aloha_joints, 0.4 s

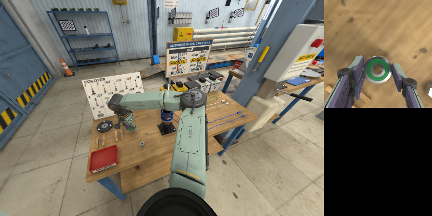R joints 5 100 -99 104 -93 82 -72, 616 355 51, 18 -3 -98, -16 -99 0, 46. Torso joints 605. Base. Head 17 41. Camera 237 25 623, 72 22 -66, 30 -96 0
[0.082, 1.739, -1.731, 1.809, -1.616, 1.429, -1.250, 0.39, 0.605, 0.000, 0.000, 0.000, 0.300, 0.714]

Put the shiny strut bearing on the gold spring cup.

[0.165, 1.858, -1.586, 1.805, -1.469, 1.530, -1.341, 0.29, 0.605, 0.000, 0.000, 0.000, 0.297, 0.714]
